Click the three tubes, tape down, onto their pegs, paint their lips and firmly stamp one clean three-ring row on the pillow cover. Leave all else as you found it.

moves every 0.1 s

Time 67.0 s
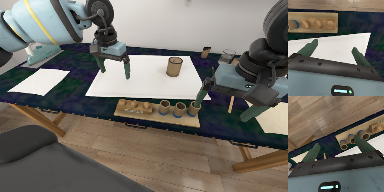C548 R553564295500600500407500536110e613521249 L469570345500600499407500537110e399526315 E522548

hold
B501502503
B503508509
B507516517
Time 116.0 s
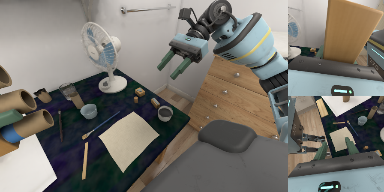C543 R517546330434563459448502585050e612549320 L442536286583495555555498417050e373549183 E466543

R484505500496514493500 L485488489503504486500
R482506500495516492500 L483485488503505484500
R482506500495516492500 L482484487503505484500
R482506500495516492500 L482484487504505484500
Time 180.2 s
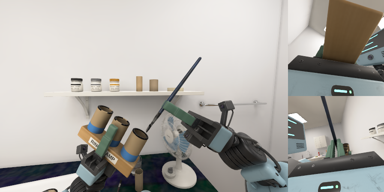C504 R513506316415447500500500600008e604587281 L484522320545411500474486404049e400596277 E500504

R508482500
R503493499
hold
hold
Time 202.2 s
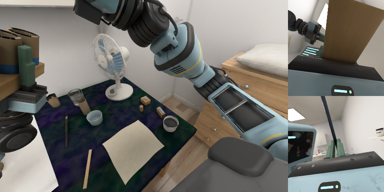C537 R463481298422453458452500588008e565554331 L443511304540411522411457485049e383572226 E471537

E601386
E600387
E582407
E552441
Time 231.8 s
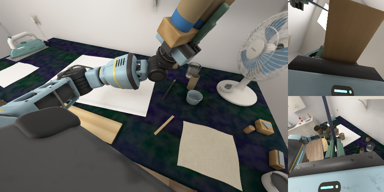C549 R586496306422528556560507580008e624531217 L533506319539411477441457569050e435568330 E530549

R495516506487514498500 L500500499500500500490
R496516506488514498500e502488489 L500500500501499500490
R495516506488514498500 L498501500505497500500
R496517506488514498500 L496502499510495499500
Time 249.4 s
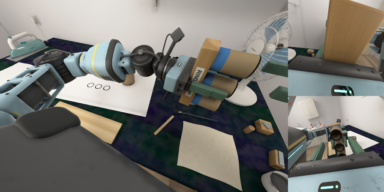C549 R557530290413501550550501587074e630546193 L548544296586500449449500414049e424554333 E530549

L500499500
hold
hold
B500501500
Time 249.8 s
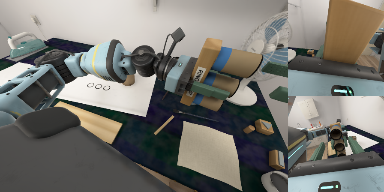C549 R557530290413501550550501587074e630546192 L548544296586500450450500414049e425554333 E530549

B499504501
B499507501
B498509502
B497512502
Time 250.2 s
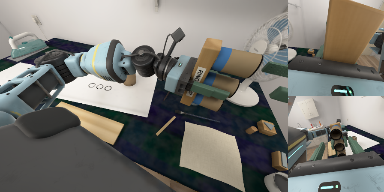C549 R557530290413501550550501587074e630546192 L548544296586500450450500414049e425554333 E530549

B497515503
B497518503
B496520504
B495522504
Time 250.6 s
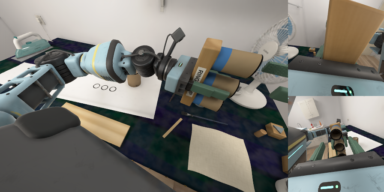C549 R557530290413501550550501587074e630546192 L548544296586500450450500414049e425554333 E530549

B495524504
B494527505
B494529506
B494531506
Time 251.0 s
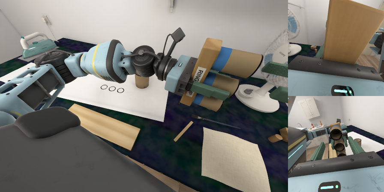C549 R557530290413501550550501587074e630546192 L548544296586500450450500414049e425554333 E530549

B493533506
B493534506
B493535506
B492537507
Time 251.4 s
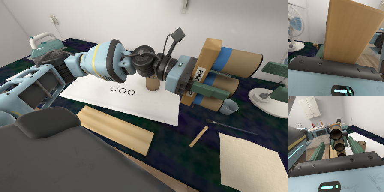C549 R557530290413501550550501587074e630546193 L548544296586500450450500414049e425554333 E530549

B492538507
B492539507
B492539507
B492539507
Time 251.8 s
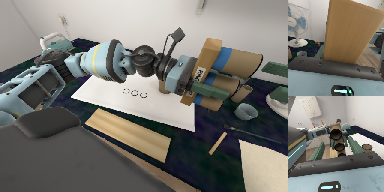C549 R557530290413501550550501587074e630546192 L548544296586500450450500414049e425554333 E530549

B492540507
B491540508
B491540508
B492540507
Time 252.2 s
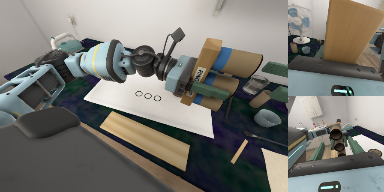C549 R557530290413501550550501587074e630546192 L548544296586500450450500414049e425554333 E530549

B492539507
B492538507
B492537507
B492536507
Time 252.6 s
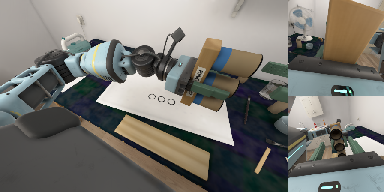C549 R557530290413501550550501587074e630546192 L548544296586500450450500414049e425554333 E530549

B493536507
B493534506
B493532506
B494530506
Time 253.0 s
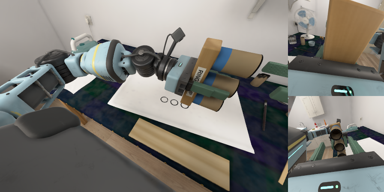C549 R557530290413501550550501587074e630546192 L548544296586500450450500414049e425554333 E530549

B494529505
B494527504
B495525504
B496522504
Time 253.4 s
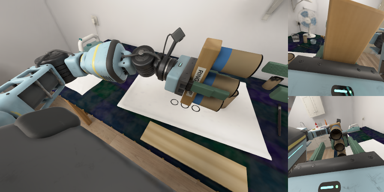C549 R557530290413501550550501587074e630546192 L548544296586500450450500414049e425554333 E530549

B496519504
B496517504
B497515503
B498512502
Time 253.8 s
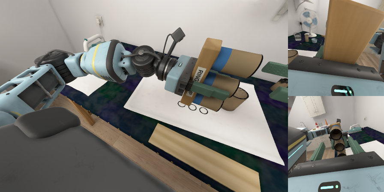C549 R557530290413501550550501587074e630546192 L548544296586500450450500414049e425554333 E530549

B498509501
B499507501
hold
hold
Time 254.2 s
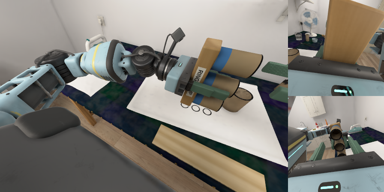C549 R557530290413501550550501587074e630546192 L548544296586500450450500414049e425554333 E530549

hold
hold
hold
hold
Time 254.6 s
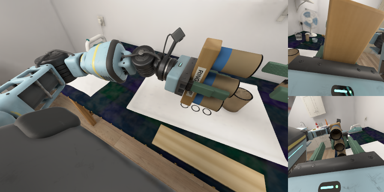C549 R557530290413501550550501587074e630546192 L548544296586500450450500414049e425554333 E530549

hold
hold
R492495506501500500500
R483491512502500499500
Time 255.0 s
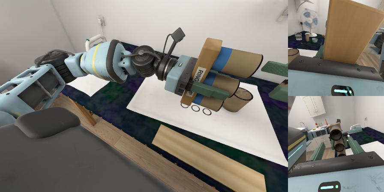C549 R556530291413500550550500587074e630545194 L548544296586500450450500414049e425554333 E530549

R479492514502500499500
R479496512
R479499511
R480500511
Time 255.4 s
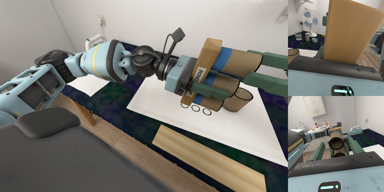C549 R547527297413500550550498587074e629544203 L548544296586500450450500414049e425554333 E530549

R481500511
R482500510 L500500500
R489500506
hold
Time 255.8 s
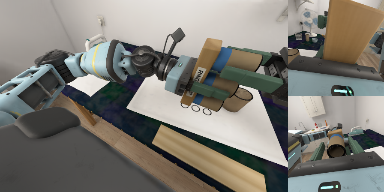C549 R540528301413500550550498587074e628543210 L548544296586500450450500414049e425554333 E530549

hold
hold
hold
R499500500500500500460
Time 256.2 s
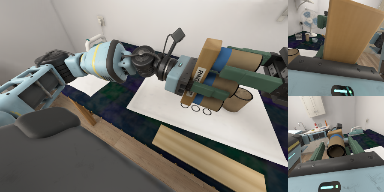C549 R540528301413500550550498587074e628543210 L548544296586500450450500414049e425554333 E530549

R500500500500500500460
R500500500500499500460
R500500500500500500460
R499500500500500500460
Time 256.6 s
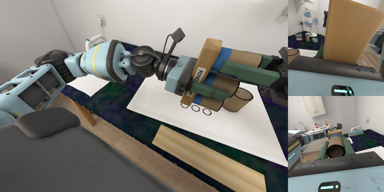C549 R540528301413500550550499587042e627543210 L548544296587500450450500413049e425554333 E530549

R500500499500500500490
R500500500500500500490
R500500500500500500490
hold
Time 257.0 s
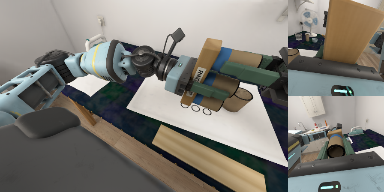C549 R540528301413500550550498587042e627543210 L548544296586500450450500414049e425555333 E530549

hold
hold
hold
L500500500500500500535
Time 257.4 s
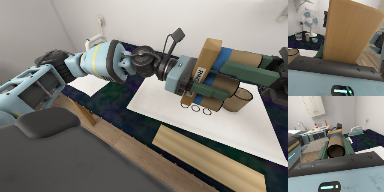C549 R540528301413500550550498587042e627543210 L548544296587500450450500413049e425555333 E530549

hold
hold
hold
hold
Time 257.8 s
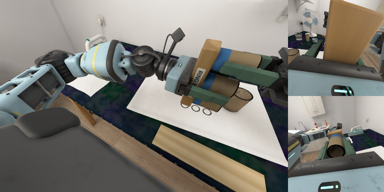C549 R540528301413501550550499587042e628543210 L548544296587500450450500413084e425555333 E530549

hold
L493500504
L480500511
L467500519
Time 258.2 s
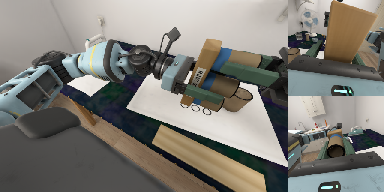C549 R540528301413501550550498587042e627543210 L545544298587500450450500413084e420555332 E530549

L459500523
L456500525
L455500525
L455500526e462495483
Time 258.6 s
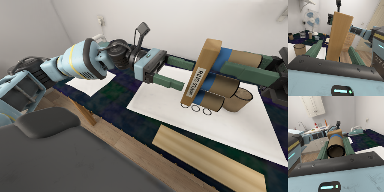C549 R540528301413501550550498587042e627543210 L526544309587500450450500413084e403558326 E530549

L455500526e464493482
R498503500499500498500 L456500526
R495510500496500493500 L456501526
R492516499494499489500 L455500526
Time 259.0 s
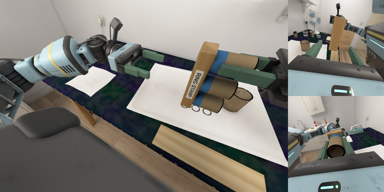C549 R539530301413506550550499587042e627540210 L507544320587500450450500413084e389555318 E530549

R491520499492500486500e496465503 L454500525e486495489
R491523499491500485500e494460505 L455500525e479488484
R492523499491500484500e491462507 L455500526e482486485
R492522499491500484500e489463509 L459499524e486488488
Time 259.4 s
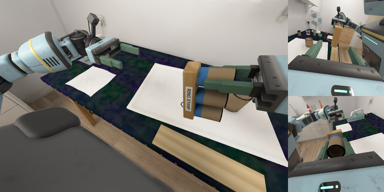C549 R535539301417531547549499587042e625524212 L487544331587499450450500413084e379550310 E530549

R492524499491501484500 L466502520
R493522499491501484500 L476501514
R493522499491500484500 L489500506
R493522499491500484500
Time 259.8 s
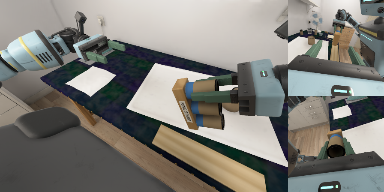C549 R532549300428556541549499587042e618509218 L476544337587499450450500413084e377548308 E530549

R493522498491500484500
R493522497490500484500e476475518 L501501500
R493521498491500484500e476482521
R494521498491500484500e477487522
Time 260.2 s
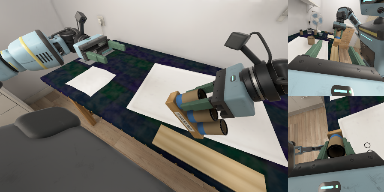C549 R529559299444576532549500587042e608499226 L477544337587499450450500413084e377549308 E530549

R494521498491500484500e477490523
R494521497491500484500e476493524 L500500500
R494520498491500484500e475496525
R493520498491500484500e474499526
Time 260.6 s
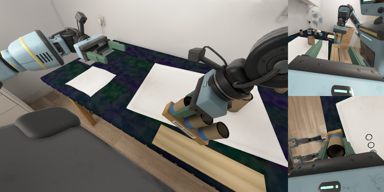C549 R526569299464591520549500587042e597496236 L477544337587500450450500413084e377549308 E530549

R493519497491500484500e474502526
R494520497491500484500e472505527
R494520497491500484500e473509527
R494527497492500485500e476517528
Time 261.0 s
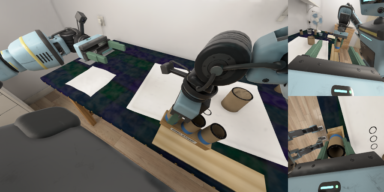C549 R523577297487599507549501587042e586498248 L477544337587500450450500413084e377549308 E530549

R495539498493500488500
R497547499495500492500
R499549499
R500541499
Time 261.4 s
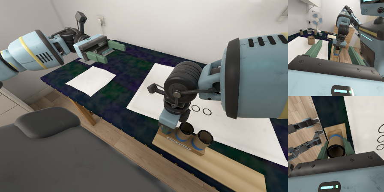C549 R522597297499600499549501587042e578508258 L477544337587499450450500413084e377549308 E530549

R501528499
R501517500
R500512499
R499508500
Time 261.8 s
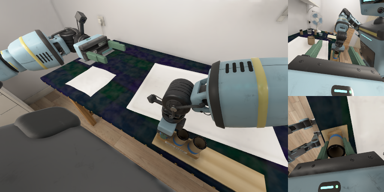C549 R522606297499600500549501587042e577513260 L477544337587500450450500413084e377549308 E530549

hold
hold
hold
hold
